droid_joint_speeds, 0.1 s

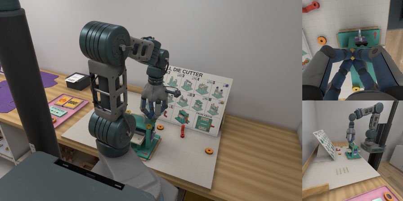R joints -53 63 -9 129 0 60 -139, 414 89 183, 0 0 -100, -63 78 0, 8, tips 0 -14 157, 14 0 157, 0 13 157, -13 0 157. Torso joints 580. Base. Camera -286 -153 711, 80 29 -52, 37 -93 5

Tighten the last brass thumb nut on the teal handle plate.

[0.02, -0.09, 0.06, 0.09, 0.02, -0.15, -0.34, 0.95, 0.000, 0.000, 0.000, 0.000, 0.000, 0.000, 0.000, 0.000, 0.000, 0.000, 0.000, 0.000, 0.000, 0.000, 0.000, 0.00]
